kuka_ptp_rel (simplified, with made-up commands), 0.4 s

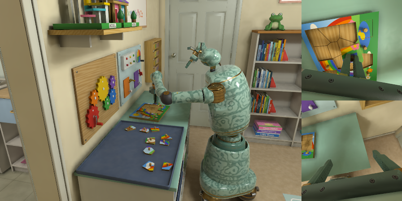R joints 100 96 -23 131 157 -132 88, 391 -397 298, 56 0 -83, 0 -100 0, 110. L joints 101 12 -69 83 131 -139 3, 585 38 79, 1 2 -100, -88 47 0, 9. Torso joints 129. Base. Camera 214 1615 686, 24 -91 -34, -97 -25 -1

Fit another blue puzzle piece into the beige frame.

R: PTP_REL {A1 0.08, A2 0.12, A3 -0.32, A4 0.13, A5 -0.29, A6 0.37, A7 -0.25}
L: PTP_REL {A1 -3.27, A2 -8.76, A3 1.73, A4 -6.89, A5 -6.19, A6 -0.63, A7 -8.33}
L: GRIP(0.1)
SET_torso({t1 0.8})
